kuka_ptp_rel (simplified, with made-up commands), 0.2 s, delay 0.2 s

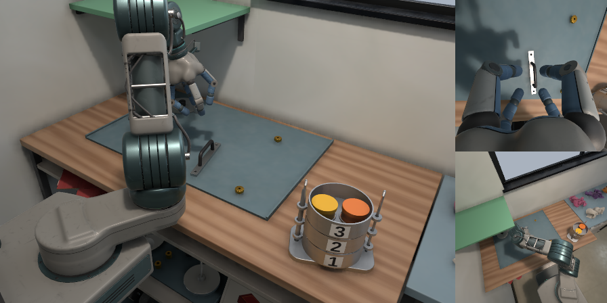R joints 28 -72 16 96 38 61 136, 563 99 170, 22 -20 -95, -58 -81 3, 52, tips 0 -36 157, 35 0 157, 0 36 157, -36 0 157. Torso joints 584. Base. Camera -223 -524 667, 70 46 -55, 56 -83 2

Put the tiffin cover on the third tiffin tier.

PTP_REL {A1 -3.01, A2 0.85, A3 4.80, A4 -3.05, A5 -0.22, A6 -5.92, A7 5.08}
GRIP(53.0)
